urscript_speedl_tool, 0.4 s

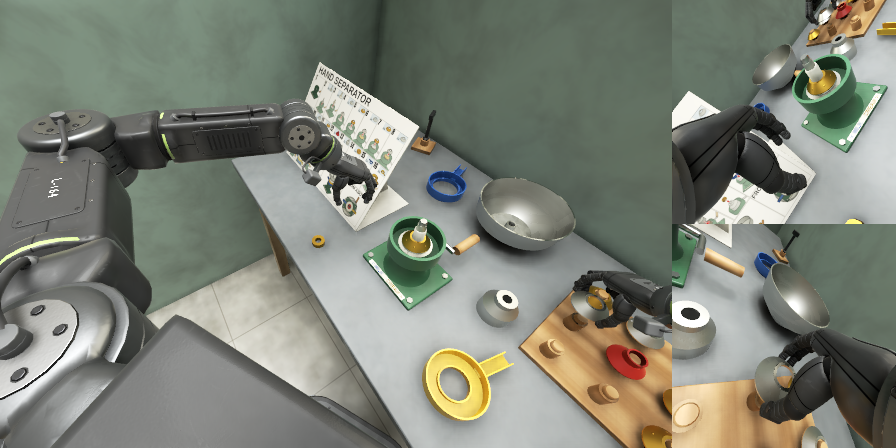R 472 481 202, 0 100 0, 9 0 100, 55, tips 12 5 104, 20 73 105, 5 73 105, -8 34 51, -18 33 46. L 35 416 412, 0 100 0, -98 0 -21, 46, tips 12 -10 105, 20 -68 105, 5 -69 105, -8 -34 55, -18 -33 50. Base. Head 28 50. Camera 1339, 0 77 64, 100 0 0

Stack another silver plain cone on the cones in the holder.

speedl(in_tool([0.185, 0.062, -0.116, 0.00, 0.00, 0.00]), a=5) # right
rq_move(129) # right
set_thumb([0.000, 0.000, 0.000]) # right
set_index([0.000, 0.000, 0.000]) # right
set_middle([0.000, 0.000, 0.000]) # right
set_ring([0.000, 0.002, -0.006]) # right
set_little([0.000, 0.003, -0.002]) # right
speedl(in_tool([0.000, 0.000, 0.000, 0.00, 0.00, 0.00]), a=5) # left
rq_move(108) # left
set_thumb([0.000, 0.000, 0.000]) # left
set_index([0.000, 0.000, 0.000]) # left
set_middle([0.000, 0.000, 0.000]) # left
set_ring([0.000, 0.000, 0.000]) # left
set_little([0.000, 0.000, 0.000]) # left
set_base([0.000, 0.000, 0.000])
set_head([0.00, 0.00])
